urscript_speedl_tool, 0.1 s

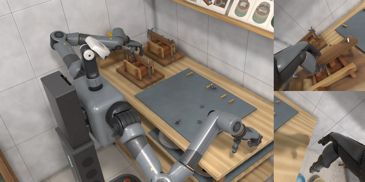R 350 1043 924, 0 100 0, 93 0 37, 90, tips 16 -8 123, 28 97 126, 6 101 125, -13 41 67. L -118 1019 1735, 1 100 1, -80 1 -59, 26, tips 17 -25 123, 25 -68 125, 6 -68 124, -14 -43 56. Base. Camera 1163, -7 60 80, 99 12 0

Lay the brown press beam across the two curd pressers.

speedl(in_tool([0.000, 0.000, 0.000, 0.00, 0.00, 0.00]), a=5) # right
rq_move(14) # right
set_thumb([0.000, 0.000, 0.000]) # right
set_index([0.000, 0.000, 0.000]) # right
set_middle([0.000, 0.000, 0.000]) # right
set_ring([0.000, 0.000, 0.000]) # right
speedl(in_tool([0.000, 0.000, 0.000, 0.00, 0.00, 0.00]), a=5) # left
rq_move(192) # left
set_thumb([-0.015, 0.126, 0.025]) # left
set_index([0.005, -0.071, 0.015]) # left
set_middle([0.000, -0.070, 0.020]) # left
set_ring([0.000, 0.000, 0.000]) # left
set_base([0.000, 0.000, 0.00])
